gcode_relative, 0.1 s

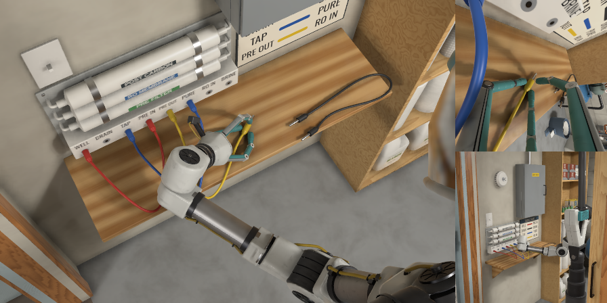R 632 -211 797, 33 -73 -59, -66 -63 41, 24, tips 0 -18 199, 16 9 200, -16 10 200. Base. Camera 61 162 2092, 37 -21 -90, -49 -87 0

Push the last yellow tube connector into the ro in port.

G91 G1 X0.0 Y0.0 Z-0.4 A0.0 B0.0 C0.0 S14.0
M100 (thumb) 0.0 -1.3 0.0
